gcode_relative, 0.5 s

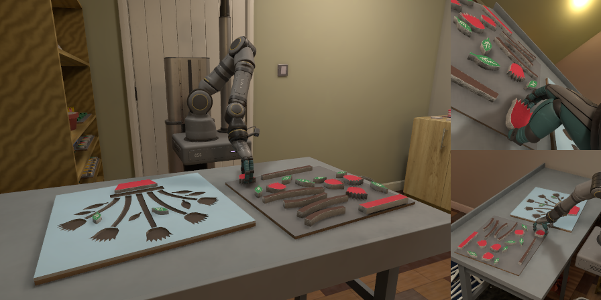R 428 52 28, 0 0 -100, 99 -15 0, 51, tips 12 8 105, 18 70 105, 4 73 105. Base. Camera 1215 -286 329, -92 31 -24, 33 94 -2

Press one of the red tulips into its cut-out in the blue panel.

G91 G1 X4.1 Y-19.7 Z26.8 A-0.3 B2.1 C-2.7 S47.6
